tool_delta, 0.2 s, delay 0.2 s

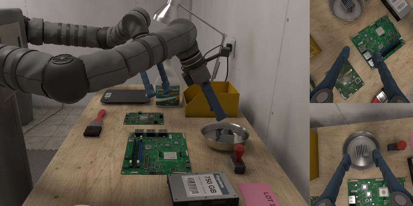R 188 321 772, 48 88 4, 7 0 -100, 59. L 14 294 875, 31 86 -41, -70 -9 -71, 62. Camera 440, 0 36 93, 100 0 0

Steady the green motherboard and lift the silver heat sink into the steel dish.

R502500456500499500500 L500500500500500500500
